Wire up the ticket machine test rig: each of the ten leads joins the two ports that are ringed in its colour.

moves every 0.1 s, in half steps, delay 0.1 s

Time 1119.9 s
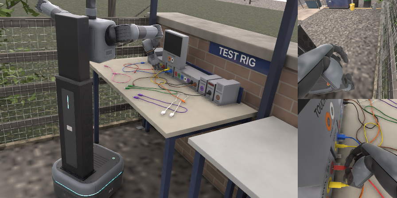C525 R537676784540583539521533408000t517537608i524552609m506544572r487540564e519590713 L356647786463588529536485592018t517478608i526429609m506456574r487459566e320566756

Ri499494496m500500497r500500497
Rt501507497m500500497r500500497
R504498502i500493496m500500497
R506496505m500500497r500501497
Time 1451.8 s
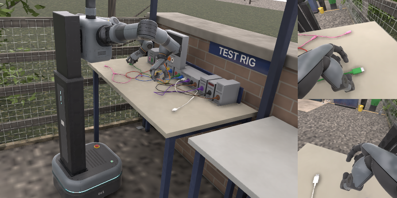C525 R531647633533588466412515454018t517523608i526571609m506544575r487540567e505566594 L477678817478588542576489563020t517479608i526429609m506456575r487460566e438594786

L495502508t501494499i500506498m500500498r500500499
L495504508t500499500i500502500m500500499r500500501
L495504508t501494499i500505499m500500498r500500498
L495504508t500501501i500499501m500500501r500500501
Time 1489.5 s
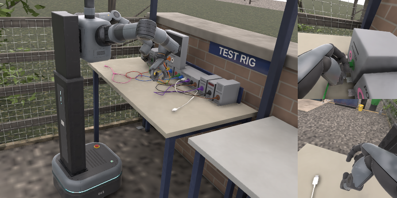C525 R530647632534588466413516454018t517523608i526571609m506544575r487540567e506566594 L518674827558572538561492421000t511447599i523462601m506455564r486457557e442583783

hold
R510504505
hold
hold
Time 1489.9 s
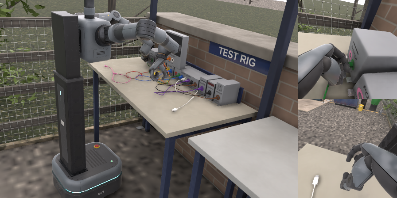C525 R529647632534588466413516454018t517523608i526571609m506544575r487540567e505566594 L518674827558572538562492422000t511447598i523463601m506455563r486457557e442583783

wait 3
R509504509
L531500526
R511504509
hold
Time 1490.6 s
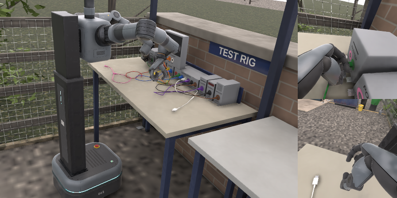C525 R529647632534588466412516454018t517523608i526571609m506544575r487540567e506566594 L518674827558572538561492422000t511447598i523463601m506455563r486457557e443583783

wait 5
L534500524
L534498522
L534498520
L536496520
L534498522
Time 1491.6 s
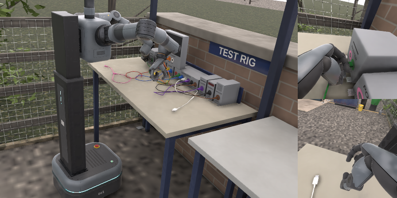C525 R530647632534588466412516454018t517523608i526571609m506544575r487540567e506566594 L518674827558572539562492422000t511447598i523463601m506455563r486457557e443583783

L532500524
hold
L534500524
L536498524
L538498524
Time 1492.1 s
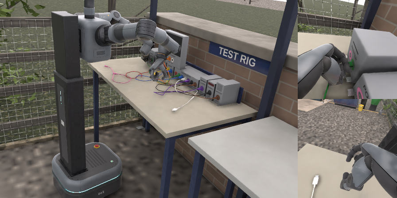C525 R529647632534588466412516454018t517523608i526571609m506544575r487540567e506566594 L518674827558572539562492422000t511447598i523463601m506455563r486457557e443583783

hold
hold
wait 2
R510504505 L538500524
hold
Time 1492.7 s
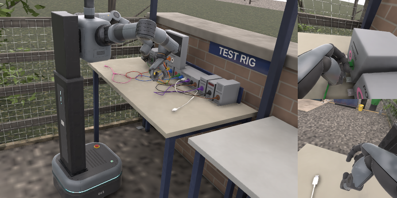C525 R529647632534588466413516454018t517523608i526571609m506544575r487540567e506566594 L518674827558572539562492422000t511446598i523463601m506455563r486457557e443583783

hold
hold
hold
hold
L538498524
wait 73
L530498519
L523498515t506498502
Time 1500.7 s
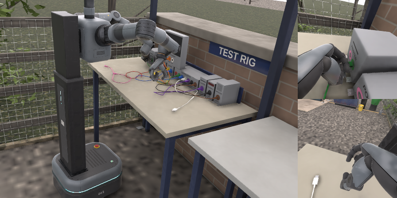C525 R529647632534588466413516454018t517523608i526571609m506544575r487540567e505566594 L518674827558572539562492422000t511446598i523463601m506455563r486457557e443583783

L515498512t505503504i501495502m500500502r500501502
L507496507498504500500t506516508i502483507m500503505r500502506
R506502505 L499492508496502504500t504523509i502475508m500501507r500501507e496484504
L497490506491502509500t503525509i502478506r500501506
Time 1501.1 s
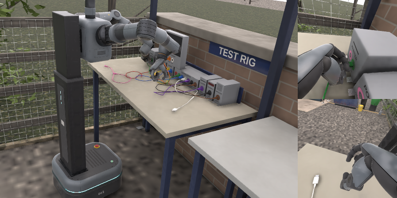C525 R530647632533588466412515454018t517523608i526571609m506544575r487540567e505566594 L517674827558572537561492421000t513450600i524454605m506457567r487459561e442579784

L489494505484498514500t501519506i501485503m500499506r500501505
L481492510482496518500t502507501i500495500m500500505
R498498502 L480496514482496518500
L488498517482496516500t502499499
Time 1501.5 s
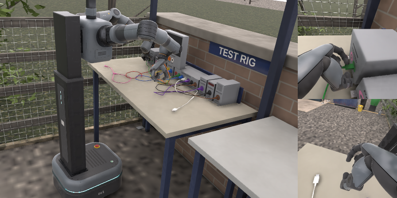C525 R531647632533588466412515455018t517523608i526571609m506544575r487540567e505566594 L515672828549582529563490423010t516472608i526435609m506456574r487460567e439579787

L495500511487498513500
L499500508491498509500
Li500501500
R498500498 L500498498
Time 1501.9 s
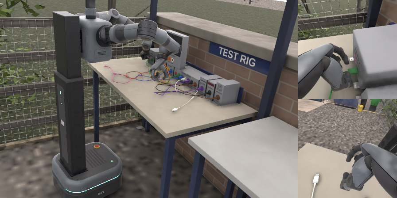C525 R531647633533588466412515454018t517523608i526571609m506544575r487540567e506566594 L514672830542588523566488426009t517472607i526435609m506456575r487460567e438580787

L500500496
hold
Li500499500
L496502496502502504500
